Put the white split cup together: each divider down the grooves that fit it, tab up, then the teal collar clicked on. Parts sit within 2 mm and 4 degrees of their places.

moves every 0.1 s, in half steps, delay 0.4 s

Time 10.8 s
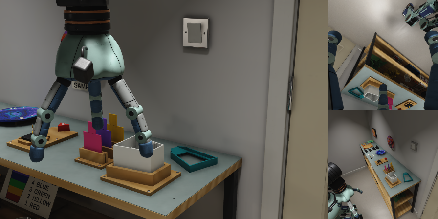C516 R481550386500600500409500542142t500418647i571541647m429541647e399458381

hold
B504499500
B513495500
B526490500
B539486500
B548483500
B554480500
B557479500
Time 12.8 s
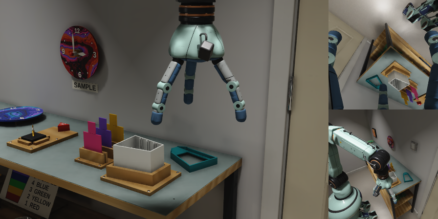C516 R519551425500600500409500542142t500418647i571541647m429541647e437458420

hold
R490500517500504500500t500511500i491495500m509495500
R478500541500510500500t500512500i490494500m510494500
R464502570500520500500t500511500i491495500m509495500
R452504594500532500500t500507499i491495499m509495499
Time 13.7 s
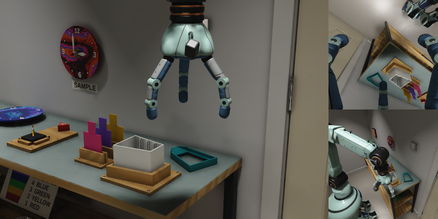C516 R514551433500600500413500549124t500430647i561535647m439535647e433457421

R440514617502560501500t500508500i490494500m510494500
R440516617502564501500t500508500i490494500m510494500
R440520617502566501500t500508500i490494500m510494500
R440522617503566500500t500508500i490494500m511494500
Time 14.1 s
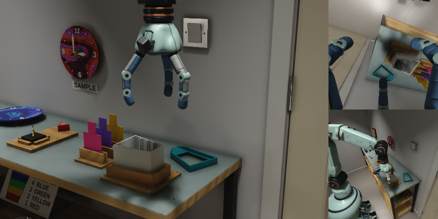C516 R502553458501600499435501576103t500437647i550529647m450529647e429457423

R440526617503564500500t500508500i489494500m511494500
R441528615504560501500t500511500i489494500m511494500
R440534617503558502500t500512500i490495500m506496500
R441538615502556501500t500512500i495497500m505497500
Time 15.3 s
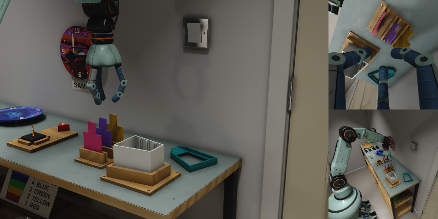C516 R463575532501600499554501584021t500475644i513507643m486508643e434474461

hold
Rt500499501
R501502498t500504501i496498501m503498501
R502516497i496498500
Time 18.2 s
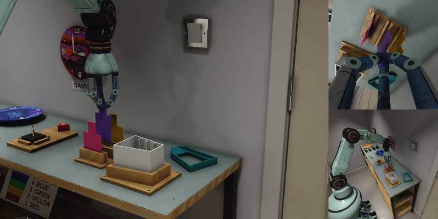C516 R462576534500600500562500578000t500492646i505505646m496505646e434474460

R562486431498594499500
R560496430498588499500
R560500430498580499500i463479460m535479460
R556502437498564499500t500530476
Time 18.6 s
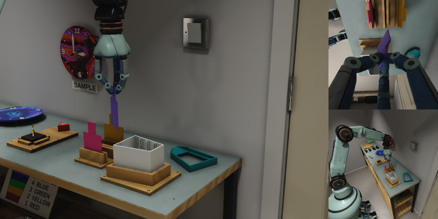C516 R473564521501600501595499530000t500492646i505505646m496505646e434467449

R548504444498548499500
R535508459500526497500
R523510475500508497500
R511508488498502499500
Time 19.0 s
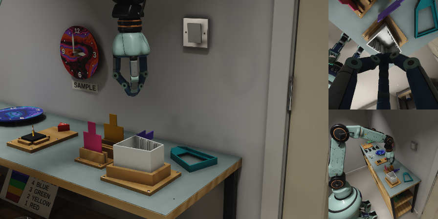C516 R487562505501600500594499465000t500495645i505503645m496504645e437464442

Rt500527478i466480464m533480464
R500500500t500522483i471483472m528484472
Rt500516488i478486480m521487480
Rt500510493i485490488m514491488
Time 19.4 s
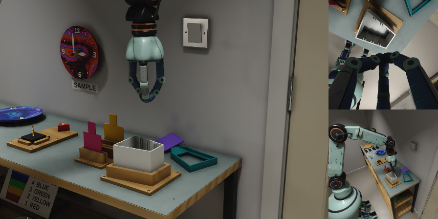C516 R495563496502600499583498444000t500495645i505503645m496503645e438464440

Rt500504497i493495494m506495495
R494498505500494500500t500502498i496496496m504497496
R482498514500486500500t500493499i505502499m494503499
R464502526500468500500t500482501i516508502m484509502
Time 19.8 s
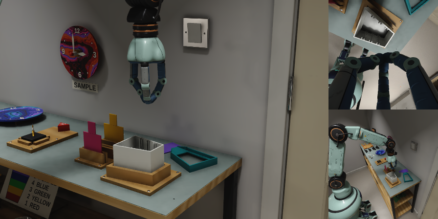C516 R495564495502600499583498444000t500494644i506503645m496503645e439464440

R446514540502446501500t500480502i519510503m481511503
R436522547500428503500t500486502i515508503m485508503
R433528548499416502500t500495501i507505501m493504501
R434530551500408503500i501502500m498501500
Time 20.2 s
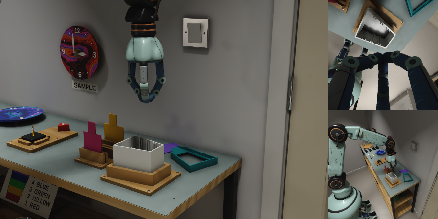C516 R493563497502600499587498451003t500489644i509503644m492504644e437464440

R436528547500408503500t500501500
R436530547500408503500m501500500
R435532549500412503500t500501500i499500500
R439530547502426501500t500501500
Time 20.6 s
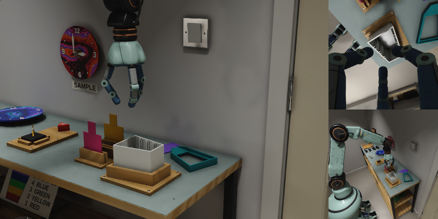C516 R480568506502600499600498497040t500472646i525512647m476513647e435464443

R445528542500440500500i499500500
R454522533500460500500
R465518524500482503500t500501500i499500500m501499500
R479510515
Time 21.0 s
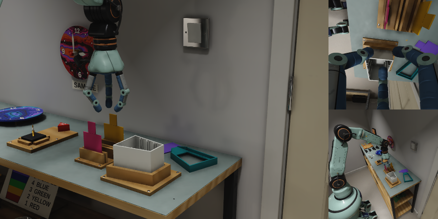C516 R466574517501600500579500561039t500473646i524513647m476514647e433467450

hold
Ri499500500
hold
hold
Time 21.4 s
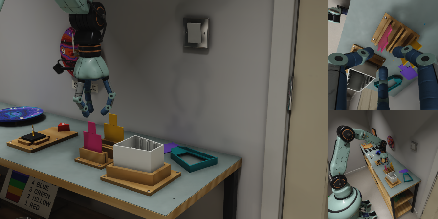C516 R456579525500600500556500583038t500474646i524513647m477513647e431470455

R502520501t500504500i495497500m505498500
R502538501
R500542500t500504500i495497500m505497500
R500536500t500504501i495497500m505497500
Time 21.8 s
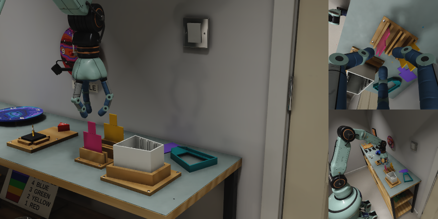C516 R455580525500600500556500583036t500474646i523513647m477513647e431470456

R498522499t500504501i495497500m505497500
Rt500505500i495497500m505497500
R500500500t500506500i495497500m505497500
Rt500506500i495497500m505497500
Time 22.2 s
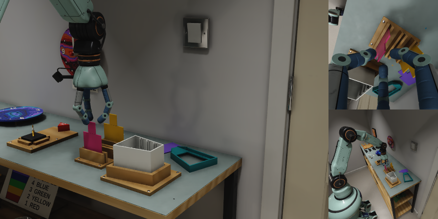C516 R455586525500600500556500583027t500478646i518510647m482511647e432472459

Rt500506500i495497500m505497500
Rt500506499i494497499m505497499
Rt500506499i494497499m505497499
Rt500502499i498499499
